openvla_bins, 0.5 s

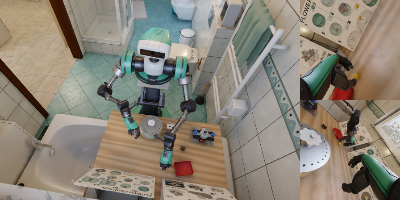R -117 235 1172, -10 82 56, 67 47 -57, 60, tips 15 9 124, 24 84 125, 7 84 126, -10 40 66, -22 39 60. L 110 433 1145, 23 67 71, 46 -71 53, 33, tips 15 -23 125, 24 -70 126, 6 -71 126, -10 -40 66, -21 -39 60. Base. Camera 1220, 3 -59 -81

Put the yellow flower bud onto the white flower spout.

128 128 128 128 128 128 160 128 128 128 128 128 128 128 128 128 128 128 128 128 128 128 135 137 134 154 89 157 87 128 128 128 128 128 128 128 128 128 128 128 128 128 128 128 128 128 128
